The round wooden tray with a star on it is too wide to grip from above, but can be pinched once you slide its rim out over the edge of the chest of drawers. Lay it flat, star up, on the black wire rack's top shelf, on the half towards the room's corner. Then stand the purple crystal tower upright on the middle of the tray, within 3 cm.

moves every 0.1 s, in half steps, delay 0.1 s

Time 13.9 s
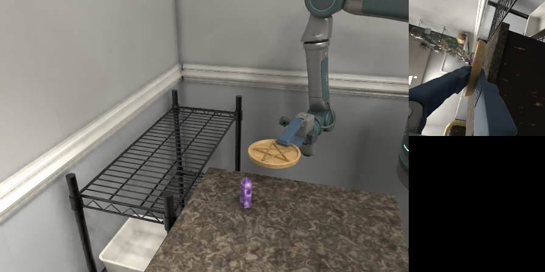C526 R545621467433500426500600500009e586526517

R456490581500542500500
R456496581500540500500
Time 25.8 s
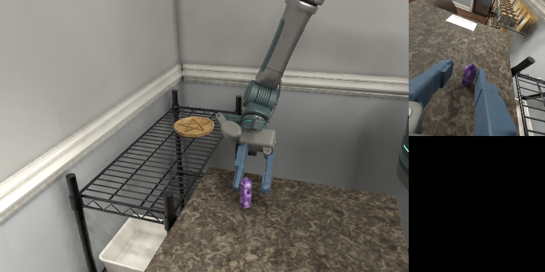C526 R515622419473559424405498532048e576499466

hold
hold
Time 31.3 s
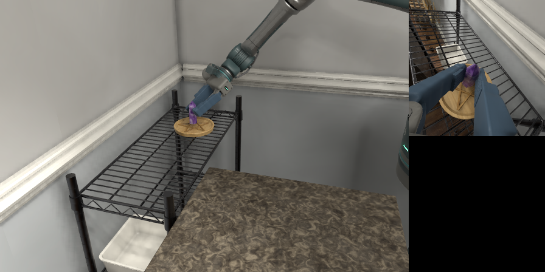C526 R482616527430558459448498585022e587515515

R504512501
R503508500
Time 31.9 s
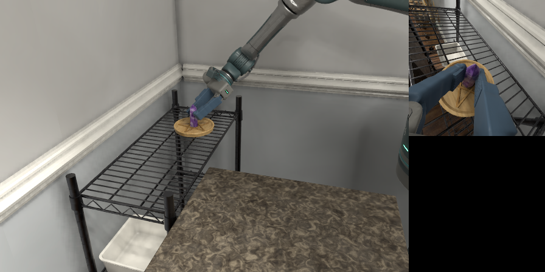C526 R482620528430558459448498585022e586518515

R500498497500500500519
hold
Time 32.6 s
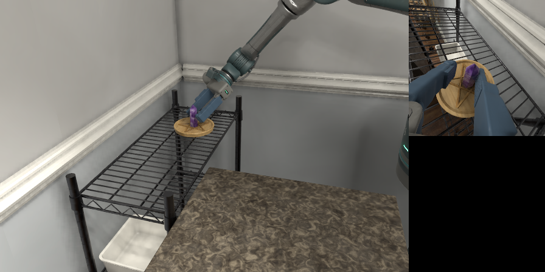C526 R482620528430558458448498585042e586518515

R511476512
R522458517500500500540
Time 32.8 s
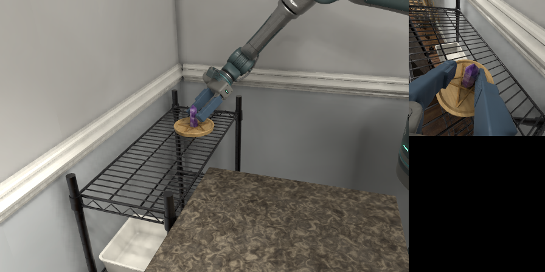C526 R482619528430558459448498585042e587518516

R536434526500500500540
R548420529500500500540
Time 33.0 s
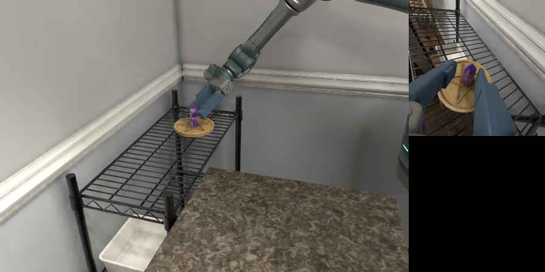C526 R484616530430558459448498585043e588515516

R552412531500500500527
R550418529
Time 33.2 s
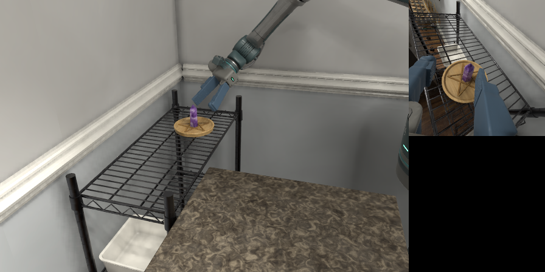C526 R488608534430558459448498586083e591507518

R538434522
R525456515
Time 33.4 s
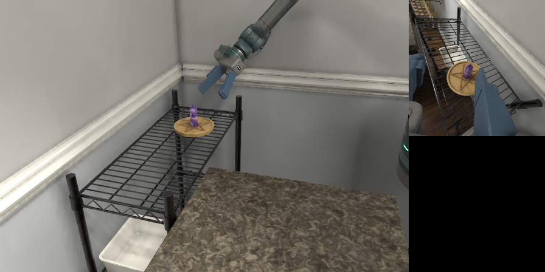C526 R494600537430558459448498586090e596500519

R513478504
R506490500
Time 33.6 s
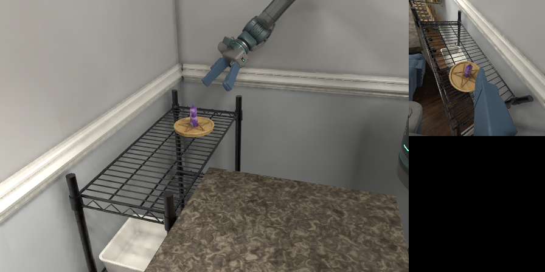C526 R496596539430558459448498586090e598496519

hold
hold
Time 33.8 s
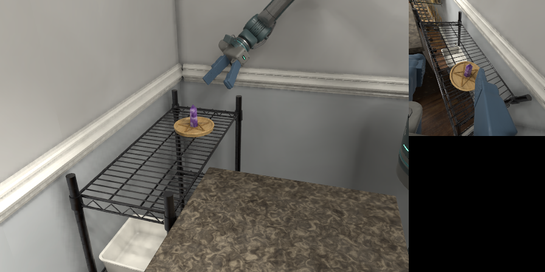C526 R497594539430558459448498586090e599495519

hold
hold
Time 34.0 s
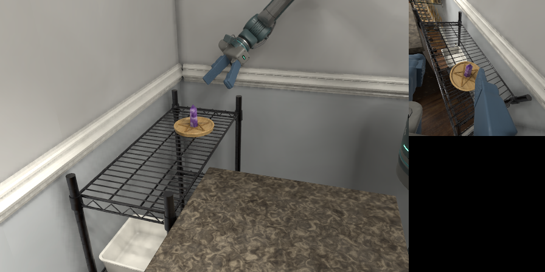C526 R497594539430558459448499586090e599495519

hold
hold
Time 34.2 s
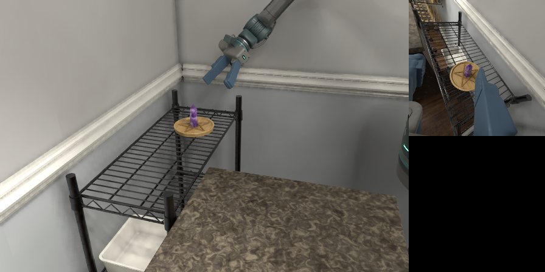C526 R497594539430558459448499586090e599495519

hold
hold
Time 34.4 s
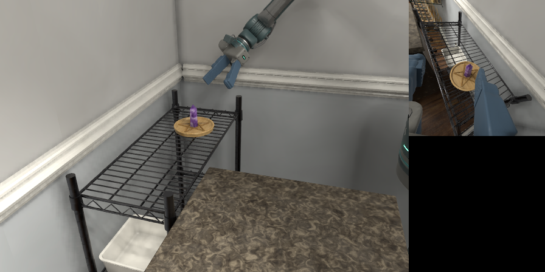C526 R497594539430558459448499586090e599495519

done
